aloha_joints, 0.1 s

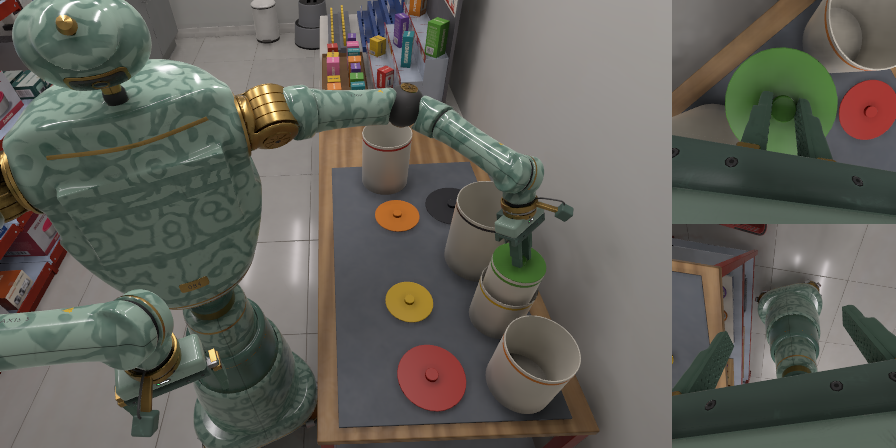R joints 104 19 -104 101 -108 94 -128, 409 -40 348, 0 0 -100, 0 -100 0, 110. L joints -29 78 27 80 101 -75 23, 362 678 259, 32 11 -94, 31 -95 0, 23. Torso joints 490. Base. Camera 735 101 982, -64 25 -72, 39 92 -4
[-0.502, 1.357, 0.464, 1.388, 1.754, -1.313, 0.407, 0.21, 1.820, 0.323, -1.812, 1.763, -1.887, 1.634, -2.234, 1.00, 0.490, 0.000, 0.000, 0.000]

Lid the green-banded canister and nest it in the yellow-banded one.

[-0.391, 1.385, 0.197, 1.332, 1.745, -1.127, 0.342, 0.00, 1.820, 0.325, -1.813, 1.764, -1.887, 1.633, -2.234, 1.00, 0.490, 0.000, 0.000, 0.000]
